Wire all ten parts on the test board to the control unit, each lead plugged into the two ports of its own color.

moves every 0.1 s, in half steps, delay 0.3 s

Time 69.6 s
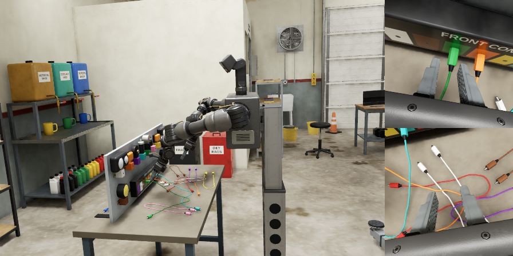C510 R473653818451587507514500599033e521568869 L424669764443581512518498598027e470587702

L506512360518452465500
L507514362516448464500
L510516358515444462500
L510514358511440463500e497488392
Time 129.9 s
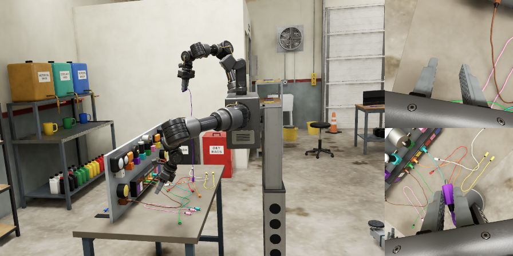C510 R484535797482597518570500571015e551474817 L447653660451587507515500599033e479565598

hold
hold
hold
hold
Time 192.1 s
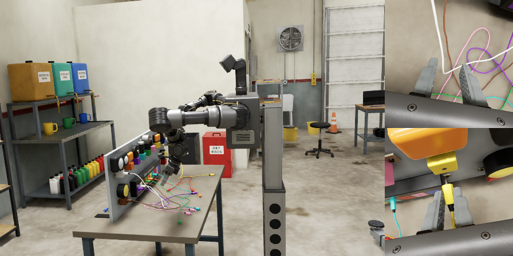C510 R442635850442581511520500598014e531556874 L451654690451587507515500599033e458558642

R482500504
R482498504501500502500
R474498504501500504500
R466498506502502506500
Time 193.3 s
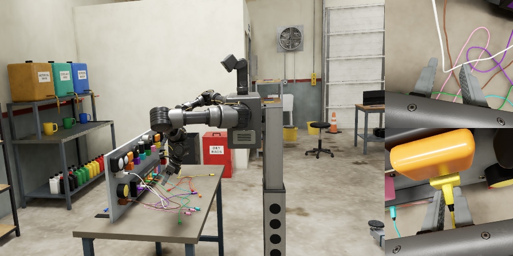C510 R435635852443581512520499598014e525555871 L452653690450586507515500599033e458558642

R501498497
R502498499500500500500
L500500500
R504498499
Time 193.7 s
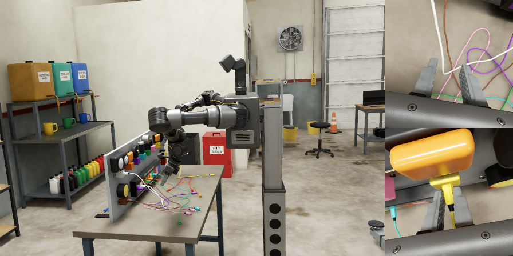C510 R435635852443581512520500598014e526555872 L450654690451587507515500599033e458558641

hold
R504498499500500500513
hold
hold
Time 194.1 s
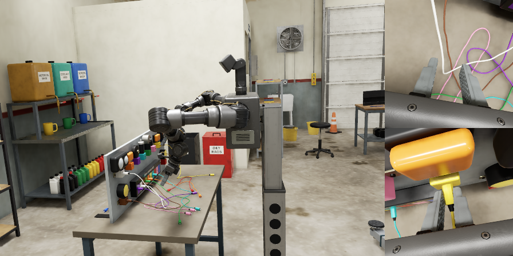C510 R435635852443581512520500598014e526555872 L451654690451587507515500599033e458558642

R504498499
hold
hold
R510488497 L506500513498506494500
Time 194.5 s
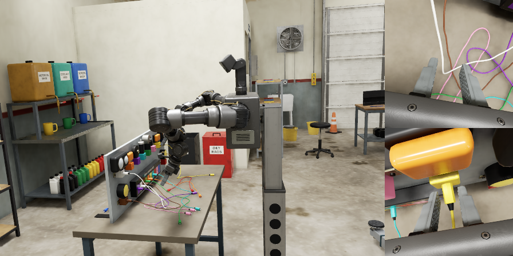C510 R436635851443581512520500598027e526555872 L451654690451587507515500599033e458558642

R529464493 L516498539491520484500
R563446488499506498500 L528496569481538474500
R600446483496514493500e550468520 L537494591475558466500
R626470488493524490506e552474519 L541494598475574466500
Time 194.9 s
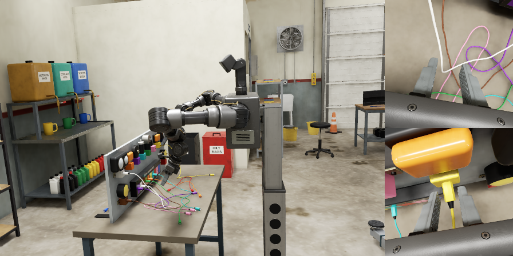C510 R437633851443581512520500598027e527555872 L451654691453588508518501598033e458558642

R637504501491534486500e550488518 L539492597477582467500
R629544524493540483500e545510517 L536494589483586472500
R610572551494542481500e545524517 L534492588488588476500
R587584569495538485500e543534516 L532494582491590480500
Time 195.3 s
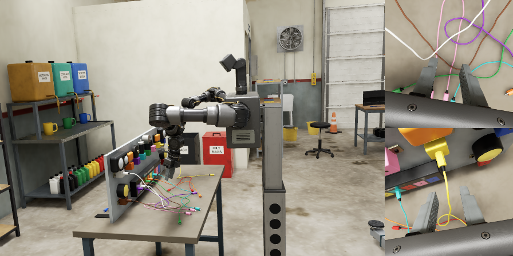C510 R457625848447584515531502595033e536550876 L459653709476597507557508582033e457554654

R568586575496532487500e542536514 L530494583495592483500
R552574565498522492500 L530496581499592484500
R537556551500514494500 L529502579506590486500
R525532532 L528512575510590484500e511506562
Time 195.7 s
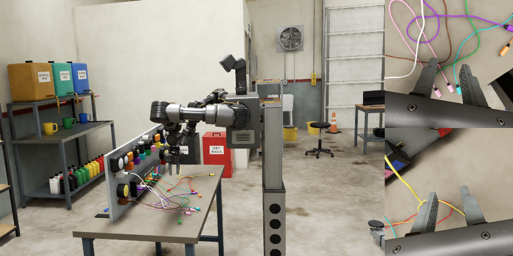C510 R477638858462589524555501584033e545554879 L465651725496600506594502534033e457552667

R510514512 L529526571514590483500e514514563
L526542563517588482500
R500500500 L523558552521584481500
L519568540526580477500
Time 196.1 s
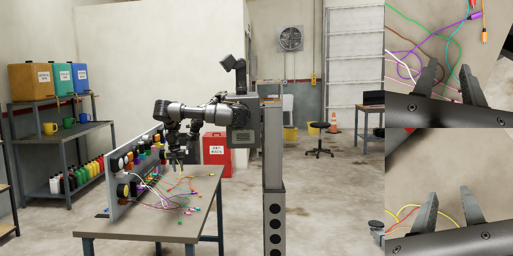C510 R484648868467591526562500579033e552559881 L471653741511599507596491473033e459552681

L520580529531578473500
L524584524537572470500
L529584518538562467500
R499500498 L533572517533546471500
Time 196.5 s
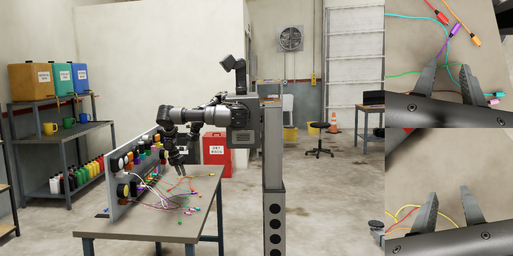C510 R484648868467591526562500579033e553559881 L476664751531594510564487424033e462560692

L531556513522528478500
L526534509513514488500
hold
L504502499
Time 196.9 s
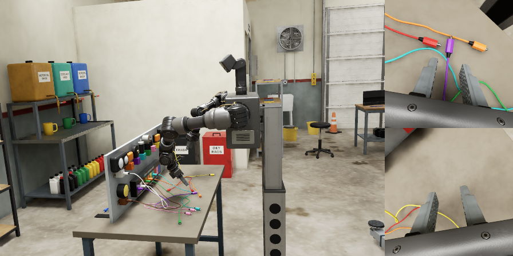C510 R484648868467591526562500579033e553559881 L481678755553584514531496405033e466578698

L499500498500500500500
hold
hold
L500500500500500500493
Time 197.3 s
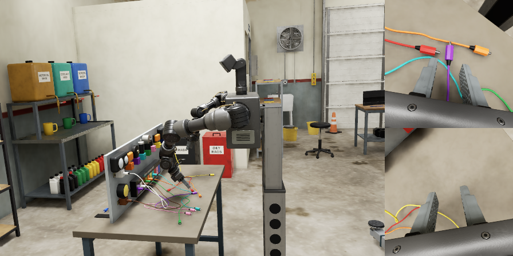C510 R484648868467591526562500579033e553559881 L484683756558580515525500403033e468583700

hold
hold
hold
L502502499500498500500
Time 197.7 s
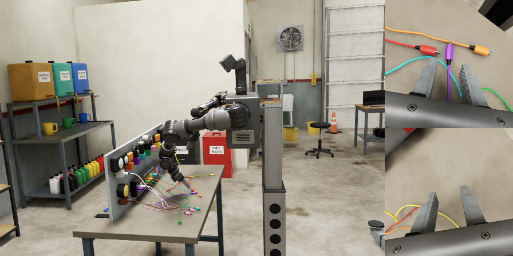C510 R484649868467591526562500579033e553559881 L484683756559580515524500403030e468583700

L515520500500492500500
L528538502500484500500
L535548506500482500500
L532546509500486500500
L526538509
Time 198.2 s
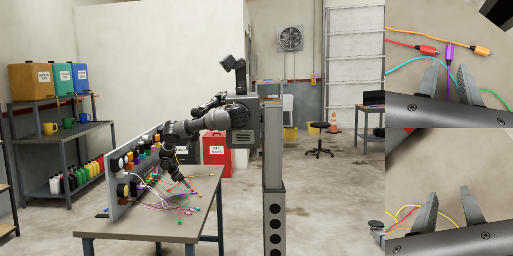C510 R484649868467591526562500579033e553559881 L485684756558580516526500404026e468584699

L519526507
L509514503
L504506501501500502482
hold
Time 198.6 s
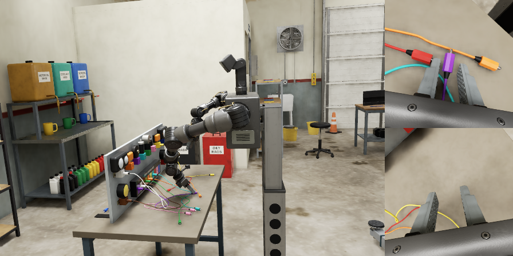C510 R484648867467591526562500579033e553559881 L491693757557580521535500406026e470592697

hold
hold
hold
hold
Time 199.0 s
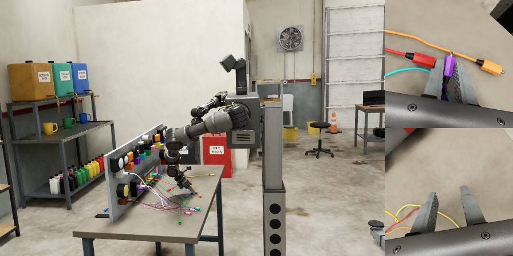C510 R484648867467591526562500579033e552559881 L492695757556580522535501406015e470593697

L498472501496494501500
L496440499490486503500
L482408495478466509500
L475400487467444515500
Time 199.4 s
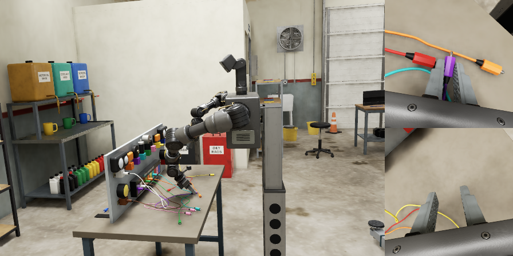C510 R484648868467591526562500579033e552559881 L492695758556580521535500406015e470593697

L465402482462430520500
L462414480464424520500
L459426482469422520500
L459432482473420521500
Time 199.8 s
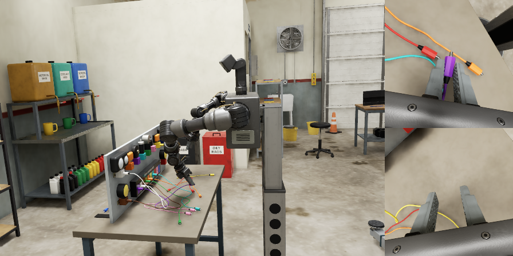C510 R484649868467591526562500579033e553559881 L489677756544587522560489421015e464581691

L459438482479420521500
L459440482486420521500
L454442479490418522500
L450444480495416523500
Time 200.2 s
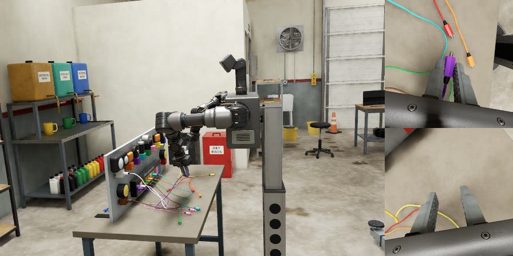C510 R484649868467591526562500579033e553559881 L480663752519596520593489465015e460568685

L445448479501416523500e503452503
L439450479505416523500e504456507
L432452477512414526500
L426454477519414526500e504470505
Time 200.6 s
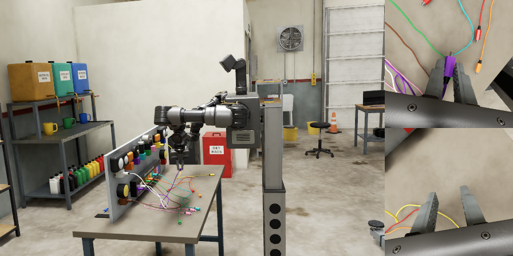C510 R484648868467591526562500579033e553559881 L471651749493598518598503521015e459559683

L416460478525416526500e508454506
L405462479529418526500e507464508
L389468487534422527500e503486503
L377474497534432527500e497510499
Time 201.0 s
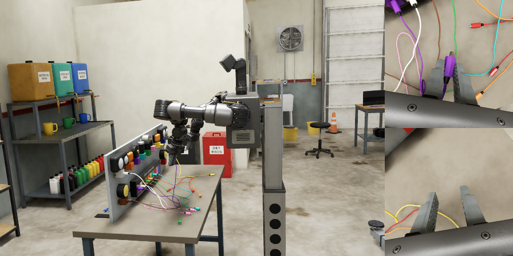C510 R484649868467591526562500579033e552559881 L459643745470594516573512567015e460552683

L381488508522458518500e497516499
L393494515511482507500
L419500515e496520493
L444500509e495520491
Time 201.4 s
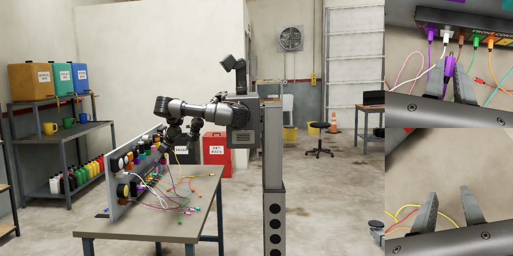C510 R484648868467591526562500579033e552559881 L435636743444582512524502597015e460548684

L473500507
L490498503
hold
hold
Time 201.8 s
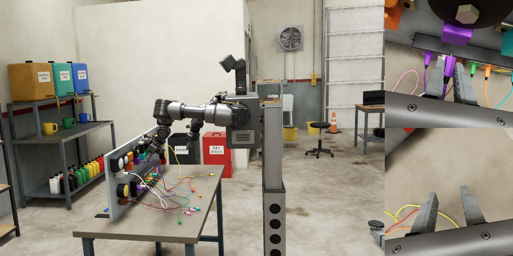C510 R484648868467591526562500579033e553559881 L420636745443581512520500598015e460551683

hold
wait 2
L501502497
hold
hold
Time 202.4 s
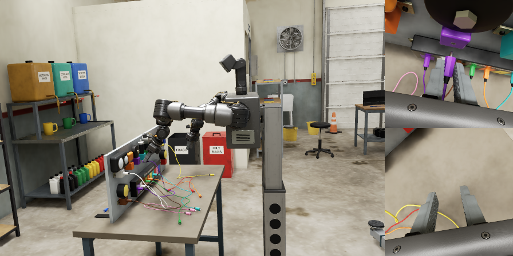C510 R484649868467591526562500579033e553559881 L420636746443581512520500598015e460552683

hold
L492498502
L484496503
L482496504
L482498504
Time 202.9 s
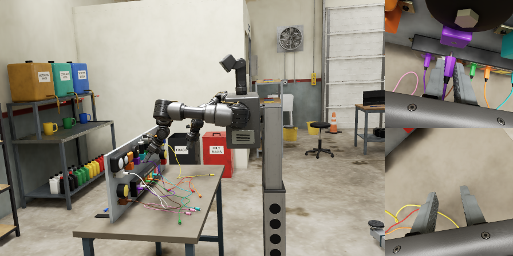C510 R484648868467591526562500579033e552559881 L420636745443581512520500598015e460552682

L482500504
L480500504501500502500
L470500505
L462500506500500506500
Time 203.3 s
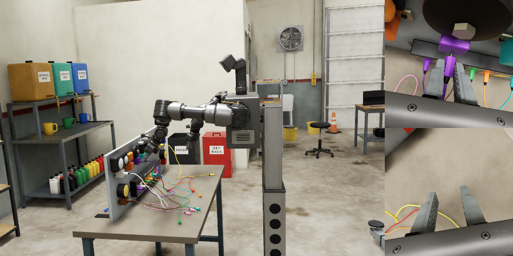C510 R484648868467591526562500579033e553559881 L417635746443581512520500598015e460552683

L466500506
L470500505502500508500
hold
hold
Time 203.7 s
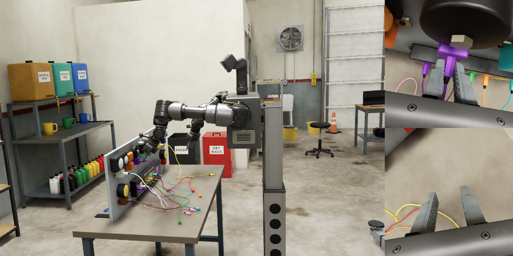C510 R484648867467591526562500579033e553559881 L414635747443581512520500598015e460553684

L485502500501500504500
L499502498501500502500
L503502497500500500500
hold
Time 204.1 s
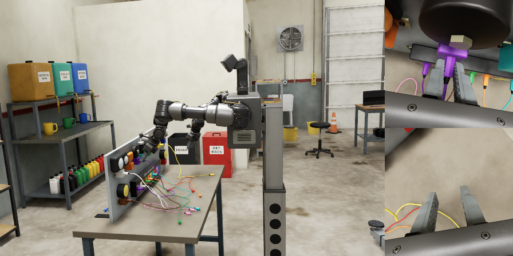C510 R485648867467591526562500579033e553559881 L414635747443581512520500598015e460553684

hold
hold
hold
L500500500500500500500
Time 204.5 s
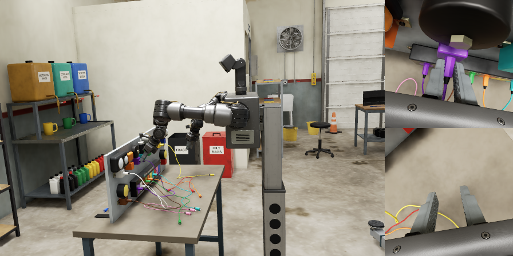C510 R484649868467591526562500579033e552559881 L414635747442581512520500598015e460552683

hold
hold
hold
L501500497500500500512
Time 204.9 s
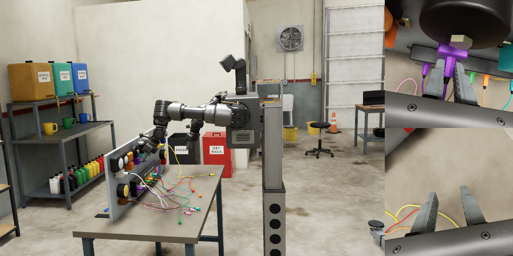C510 R484649868467591526562500579033e552559881 L414635747442581512520500598015e460552683

hold
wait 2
L500500500
hold
R510502497495506497500 L508492500
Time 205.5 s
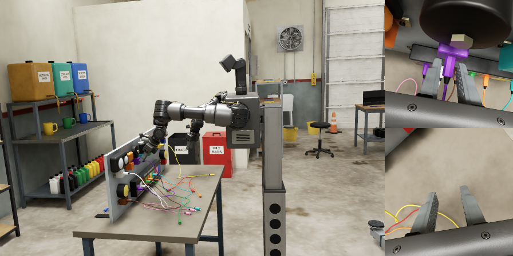C510 R484649868467591526562500579033e553559881 L414635746442581512520500598027e460552683

R529504487487520492500 L525470494
R553506475477538486500 L553452489499500498500
R569506466469560482500 L584444482e506446494
R575508464469576481500 L607456473499498498506e518416505
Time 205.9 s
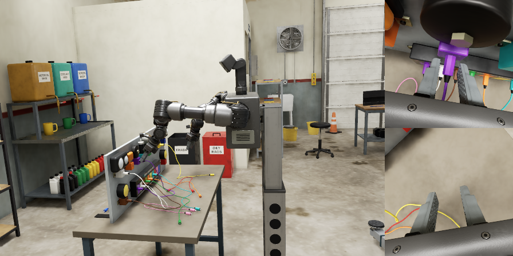C510 R485649867469592525564501577033e553559881 L415634746442581512520500598027e460552683

R573508465473584481500 L615480458499498498500e523416512
R568512468478588484500 L604508436499496496500e521428506
R561516468483592486500 L579528406498496494500e505462477
R552520467490592488500 L547540382498496494500e491488444
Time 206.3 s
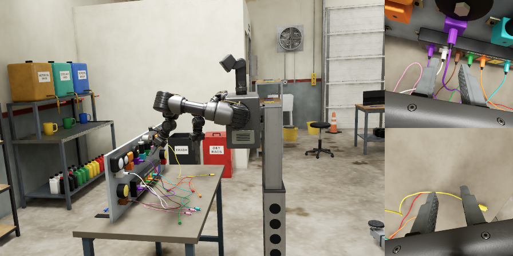C510 R496650862486598517587504550033e552558881 L429625743443581512520500598031e461541682

R544528465496590489500 L520546370498498492500
R532536467500592487500 L507550368498498492500e475536386
R518546471503592484500 L503550369500498494500e478550371
R507552477507592481500 L503550369499496496500e486552364
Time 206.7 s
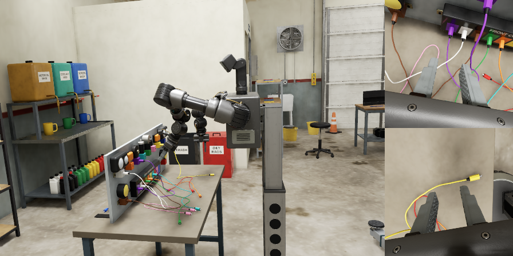C510 R510654855504600507598498483033e552559881 L446630724445583510518500598033e463532678

R496554480512590477500 L501546372499496496500e500550355
R491556484516588472500 L502546374498498494500e515562342
R489558485521586466500 L501548372499498496500e536576321
R495558485523578461500 L500546374499498496500
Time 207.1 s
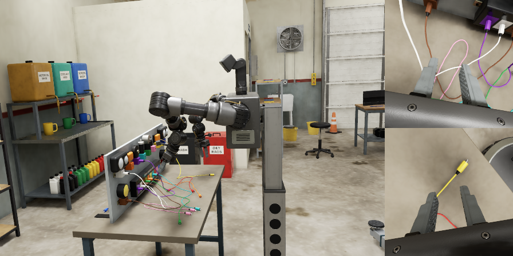C510 R513662850516599504574491434033e542562879 L447638701447584509517499599033e459541654

R506558486524566457500 L501542384
R515554489520552458500 L502532405499498498500
R522544495515532468500 L503524430
R521530500509516481500 L501516456
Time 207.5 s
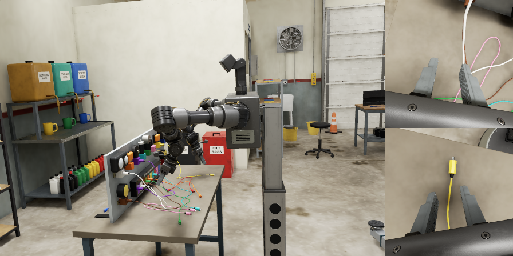C510 R512673847540592501523491403033e523570870 L447648676450586508515500599033e464554621

R513516502 L501508477
hold
R500500500
hold
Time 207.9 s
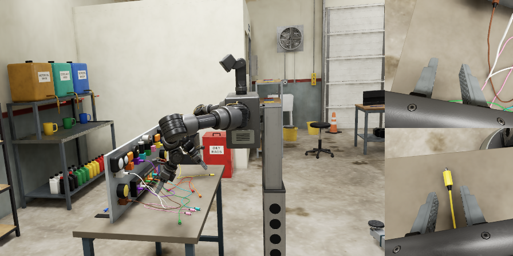C510 R515682845560580497496500400033e512581860 L447653661450587507514500599033e476561601

hold
hold
L500498500
L498498501
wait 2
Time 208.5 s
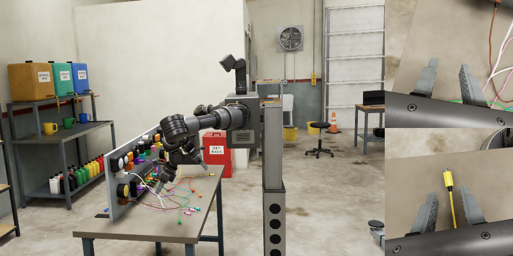C510 R516683845560580497496500400033e512582860 L447654660450587507514500599033e477562599

hold
R515518500500502500494
R532538501
R542550501500502500500e511528503
R538548501500502500500
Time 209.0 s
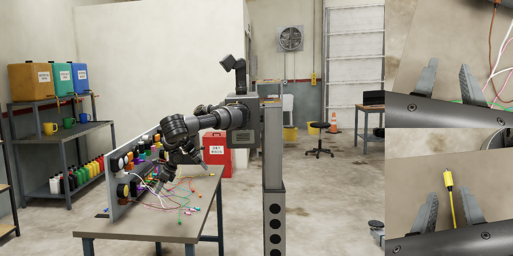C510 R516683845560580497496500400033e512582860 L447653660450587507514500599033e477561600

R529538499
R520526498 L500500500
R510512499
R504504501500500500480
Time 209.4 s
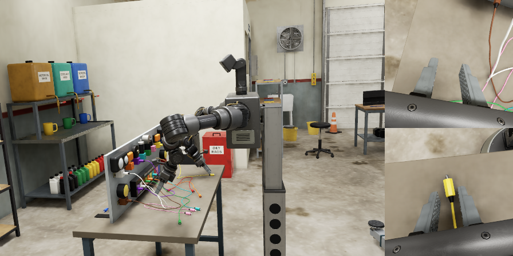C510 R522691845560580497494500400027e514586860 L447653660450587507514500599033e477561600

hold
hold
R500500500
R500496500
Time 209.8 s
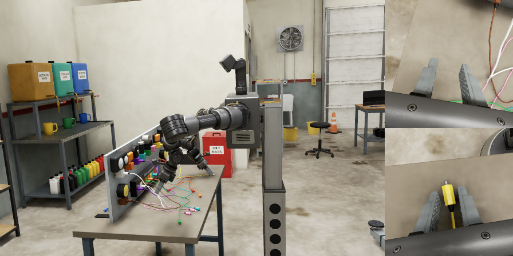C510 R525695845560580496494500400023e515589860 L447653660450587507514500599033e477561600

R497470499499496503500
R490442495494488506500
R464426473482470516500
R438428450470448526500
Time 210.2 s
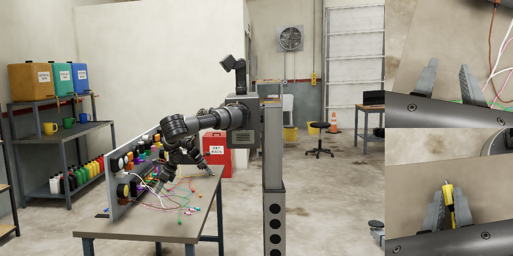C510 R525694845560580496494500400015e515589860 L447653660450587507514500599033e477561600

R419446435464432532500
R414468433467426534500e473462488
R414484435471424534500e472472484
R418488438475422535500e474478483
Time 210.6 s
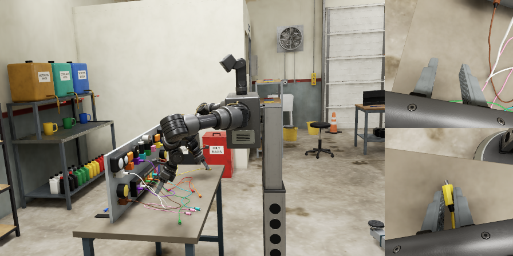C510 R518682841552585498514490402015e517579864 L447653660450587507514500599033e477561600

R423490441479418534500e476484483
R426492444483418533500e469484476
R426492446489416533500
R426490446494416533500
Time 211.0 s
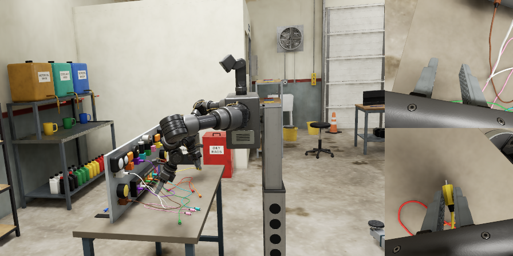C510 R500677826528596502570481431015e512572862 L447654660450587507514500599033e477561600

R426488446499416532500
R429488447506416532500
R426488446512414532500e460494458
R426488446516414531500e459492456
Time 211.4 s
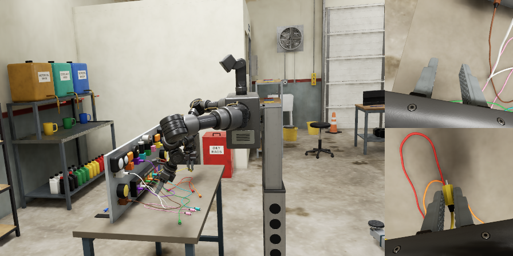C510 R485675815504600504598497482015e505570857 L447653660450587507514500599033e477561600

R424486444520418529500e458492446
R421486441525418528500
R419486442532420528500
R412488440534422527500e465516442
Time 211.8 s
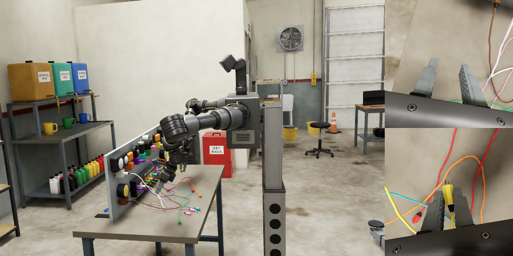C510 R470673805479598508590516540015e498569849 L447653660450587507514500599033e477561600

R401496445538426526500e469524443
R393508452539432525500e471526440
R398520476534448521500e484534463
R411528499523466514500e497536484
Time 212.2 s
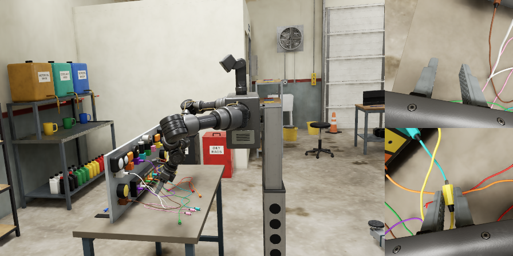C510 R456670795459591510558517580015e489569837 L447653660450587507514500599033e477561600

R431524513513482507500e504530501
R450514516e501514497
R473504508e499502498
hold
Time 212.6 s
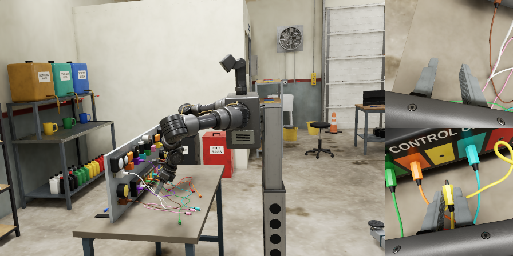C510 R434674789443581512522500598015e486575828 L447654660450587507514500599033e477561600

R500500500
hold
hold
hold
